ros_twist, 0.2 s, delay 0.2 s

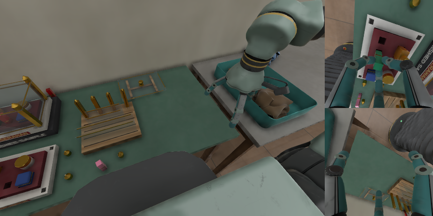R 299 -340 274, 0 0 -100, 0 100 0, 142, tips 0 -82 147, 71 41 147, -71 41 147. L 383 525 123, -1 0 -100, 72 69 -1, 19, tips 0 17 147, 15 -9 146, -16 -9 146. Base. Camera 93 -25 633, 58 -21 -79, -34 -94 0

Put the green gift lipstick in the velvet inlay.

right_twist: {linear: {x: 0.000, y: 0.000, z: 0.000}, angular: {x: 0.00, y: 0.00, z: 0.00}}
right_gripper: {position: 0.142}
right_thumb: {thumb_x: 0.000, thumb_y: 0.000, thumb_z: 0.000}
right_index: {index_x: 0.000, index_y: 0.000, index_z: 0.000}
right_middle: {middle_x: 0.000, middle_y: 0.000, middle_z: 0.000}
left_twist: {linear: {x: 0.005, y: -0.009, z: 0.000}, angular: {x: 0.00, y: 0.00, z: 0.00}}
left_gripper: {position: 0.004}
left_thumb: {thumb_x: 0.000, thumb_y: 0.000, thumb_z: 0.000}
left_index: {index_x: 0.000, index_y: 0.000, index_z: 0.000}
left_middle: {middle_x: 0.000, middle_y: 0.000, middle_z: 0.000}
cmd_vel: {linear: {x: 0.000, y: 0.000}, angular: {z: 0.00}}
